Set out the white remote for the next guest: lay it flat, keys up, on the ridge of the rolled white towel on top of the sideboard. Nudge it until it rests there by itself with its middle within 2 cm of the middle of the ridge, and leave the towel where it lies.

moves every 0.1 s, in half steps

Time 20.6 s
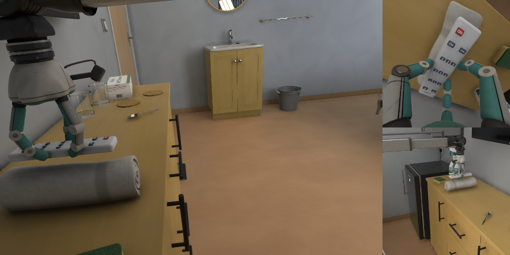C523 R440544348500600500507500400050t500464647i526518645m475518646e465483348

R500510500e501512502
R500526500e501528502
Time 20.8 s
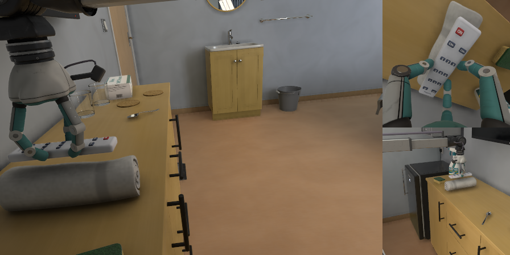C523 R440545348500600500507500400050t500464647i526518645m475518646e465484348

R500538500e501540502
R501538502e501538502
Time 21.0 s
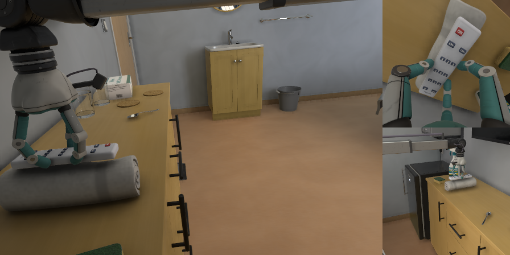C523 R440549348500600500507500400050t500464647i526518645m475518646e465488348

R503526501e503526501
hold
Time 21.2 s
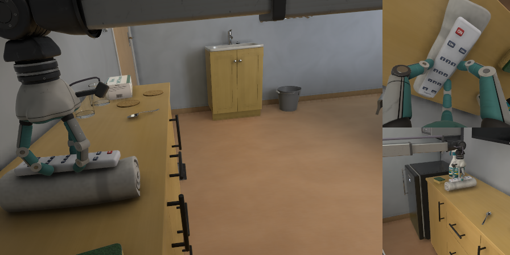C523 R440552348500600500507500400049t500464646i526518645m475518646e466491348

R500500500
hold
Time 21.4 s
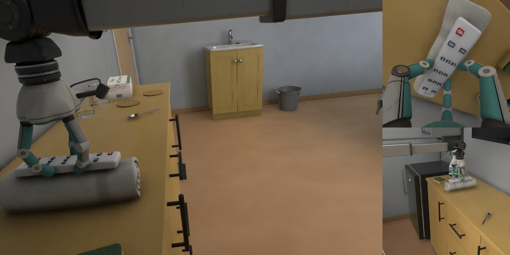C523 R440552348500600500507500400049t500464646i525518645m475518645e466491348

hold
R500500500t500511497i493493497m507493497
Rt500504499i497497499m503497499
Rt500499500i501500500m499500500
hold
Ri501500500m499500500
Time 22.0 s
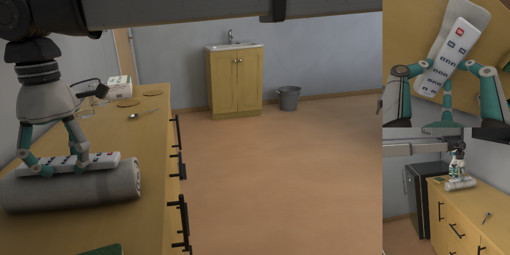C523 R440552348500600500507500400053t500462647i527519645m474519646e466491348

Rt500499500i501500500m499500500
Rt500498500i502501500m497501500
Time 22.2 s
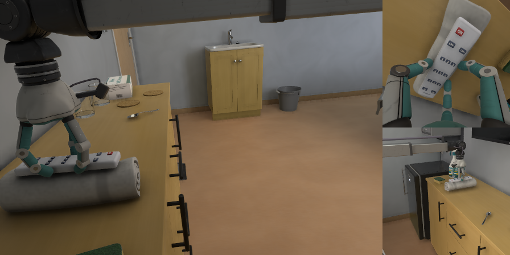C523 R440552348500600500507500400054t500461647i527519645m473519646e466491348

Rt500493500i508504501m491504501
Rt500491500i514505501m487505501
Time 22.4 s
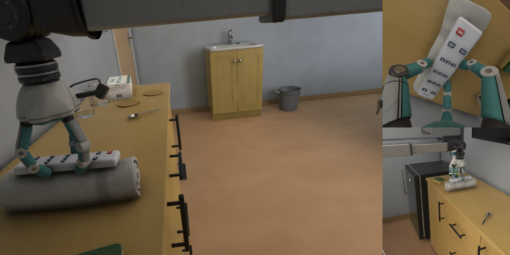C523 R440553348500600500507500400062t500458647i531521646m469521646e466491348

Rt500489500i514505501m487505501
Rt500490500i512505500m488505500
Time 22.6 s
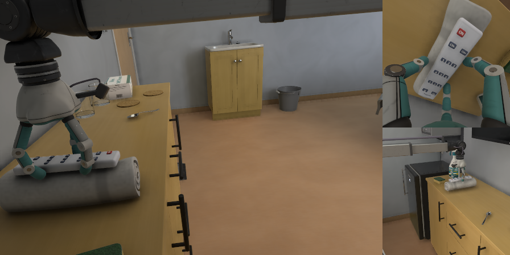C523 R440553348500600500507500400079t500451647i540524647m461524647e466491348

Rt500493500i508504500m491504500
Rt500497500m494502500
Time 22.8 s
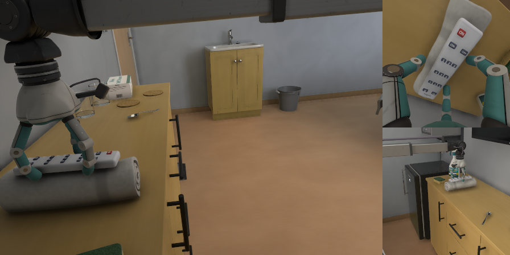C523 R440553348500600500507500400089t500447647i545527647m455527647e465491348

hold
hold
Ri501500500
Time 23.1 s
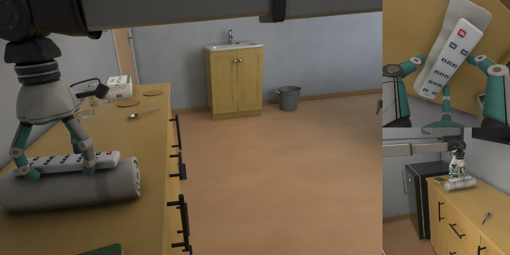C523 R440552348500600500507500400091t500446647i546527647m454527647e466491348

hold
hold
R500496500
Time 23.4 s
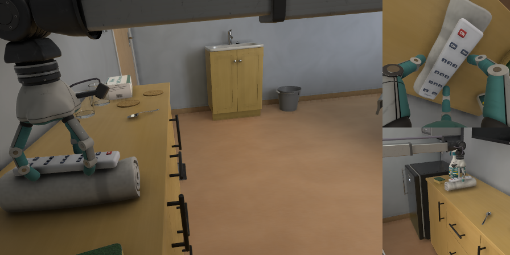C523 R440552348500600500507500400091t500446647i546527647m453527647e466491348

R500486500e500486500
R500470500e501470502
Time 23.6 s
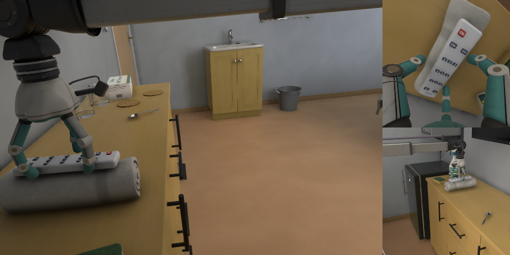C523 R440551348500600500507500400091t500446647i546527647m453527647e465490348

R500454500e501460502
R500442500e501454502
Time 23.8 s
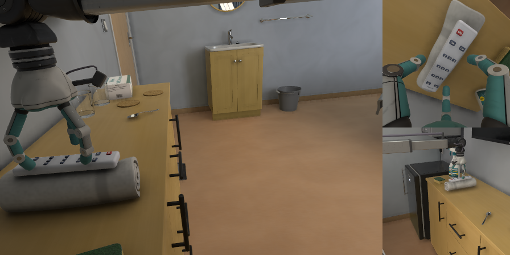C523 R440546348500600500507500400091t500446647i546527647m453527647e465485348

R500442500e503454501
R502442499e503456501
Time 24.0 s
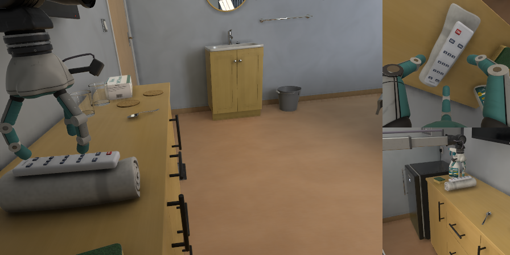C523 R440541348500600500507500400091t500446647i546527647m453527647e465480348

R502444499e503456501
R500444500e501456502
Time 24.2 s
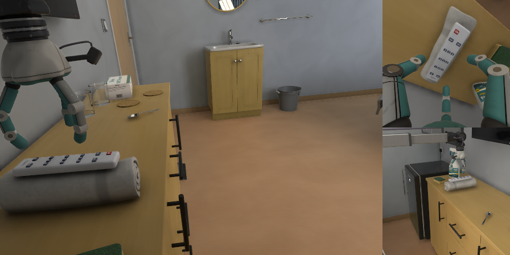C523 R440536347500600500507500400091t500446647i546527647m453527647e466475348

R500452500e501456502
R500466500e501468502
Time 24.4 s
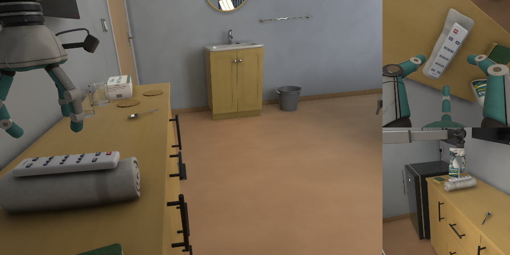C523 R440531348500600500507500400091t500446647i546527647m453527647e465470348

hold
hold
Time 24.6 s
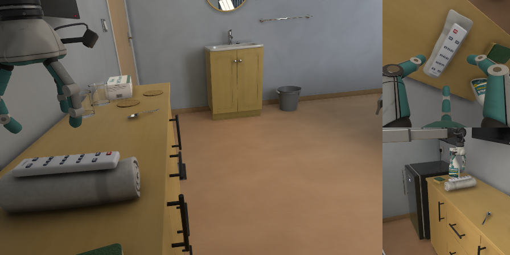C523 R440530347500600500507500400091t500446647i546527647m453527647e465468348

hold
hold
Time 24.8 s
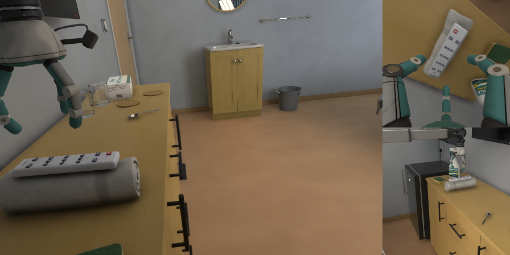C523 R440530347500600500507500400091t500446647i546527647m453527647e465469348

hold
hold
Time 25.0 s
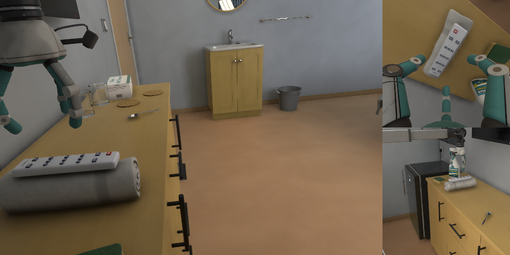C523 R440530347500600500507500400091t500446647i546527647m453527647e465469348

hold
hold
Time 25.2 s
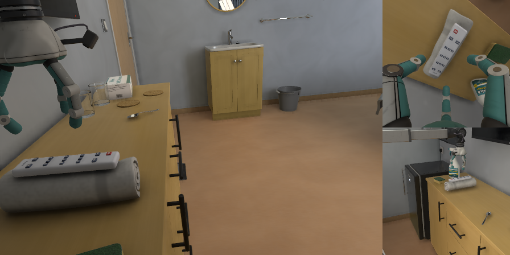C523 R440530347500600500507500400091t500446647i546527647m453527647e465469348

hold
hold
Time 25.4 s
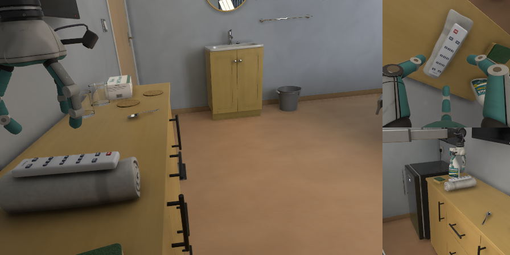C523 R440530347500600500507500400091t500446647i546527647m453527647e465469348

hold
hold
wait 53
done
